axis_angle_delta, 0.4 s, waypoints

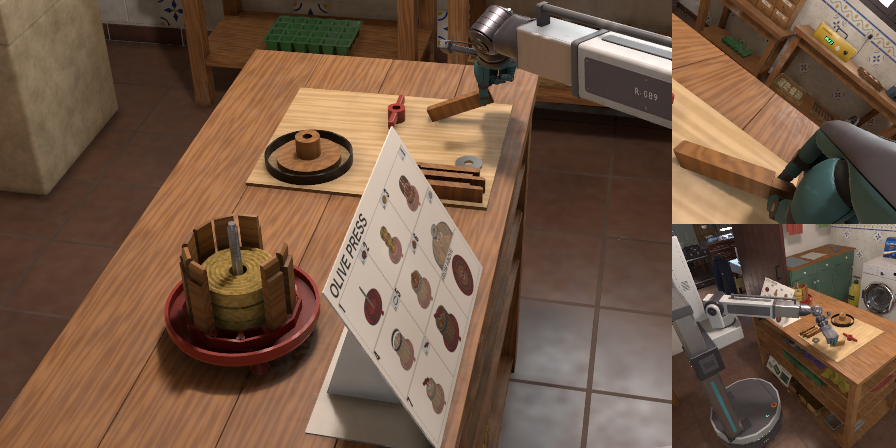R 524 -502 72, 6 0 -100, 0 -100 0, 0, tips 14 37 122, 17 58 121, 6 32 75, -8 29 68, -17 31 59. Base. Camera 286 1400 1137, 23 -78 -58, -97 -25 -5

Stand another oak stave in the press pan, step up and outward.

position: 3.4 -0.1 7.3; rotation: 0.01 1.00 0.00 19.9; thumb: 0.1 0.6 -0.3; index: 0.1 -0.6 -0.2; middle: 0.0 0.0 -0.2; ring: 0.0 0.0 -0.3; little: 0.1 0.0 0.0
base: 0.0 0.0 0.0
